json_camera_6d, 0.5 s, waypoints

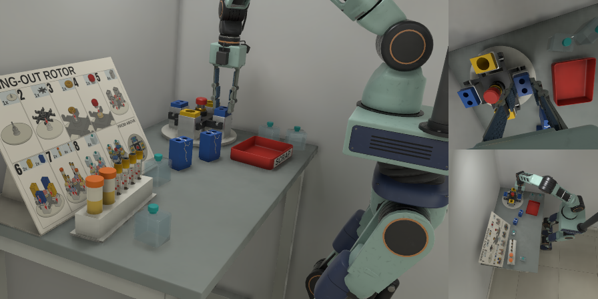R -2 -138 1454, -9 94 33, 91 21 -35, 36. Base. Camera 468, 9 -94 -33
{"arm": {"position": [-0.002, -0.138, 1.454], "rotation": [0.401, -0.271, 0.875, 0.912, 0.208, -0.354], "gripper": 0.036}, "base": [0.000, 0.000, 0.000]}

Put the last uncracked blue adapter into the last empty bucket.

{"arm": {"position": [-0.003, -0.130, 1.457], "rotation": [0.401, -0.272, 0.875, 0.912, 0.211, -0.352], "gripper": 0.046}, "base": [0.000, 0.000, 0.000]}
